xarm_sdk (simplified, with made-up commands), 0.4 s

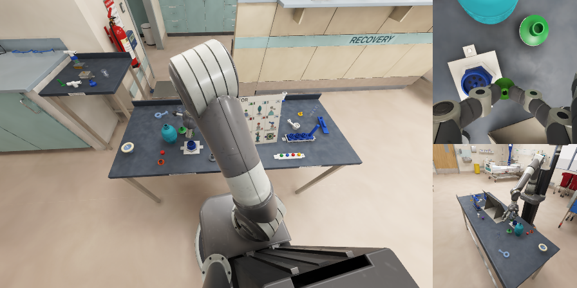R 583 169 103, 14 13 -98, 90 -44 7, 8, tips 0 -17 175, 30 101 175, 0 14 177, -30 97 175. Base. Camera 10 142 782, 55 -12 -82, -21 -98 0
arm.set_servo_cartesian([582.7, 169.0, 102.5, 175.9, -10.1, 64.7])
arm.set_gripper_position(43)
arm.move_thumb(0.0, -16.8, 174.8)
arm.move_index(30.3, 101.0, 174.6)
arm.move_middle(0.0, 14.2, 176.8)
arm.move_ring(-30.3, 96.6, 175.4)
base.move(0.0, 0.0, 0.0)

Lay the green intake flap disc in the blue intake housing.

arm.set_servo_cartesian([537.7, 184.4, 90.9, 176.4, -9.9, 62.1])
arm.set_gripper_position(0)
arm.move_thumb(0.0, -9.1, 171.9)
arm.move_index(30.3, 107.4, 170.0)
arm.move_middle(0.0, 2.2, 172.7)
arm.move_ring(-30.3, 94.9, 176.5)
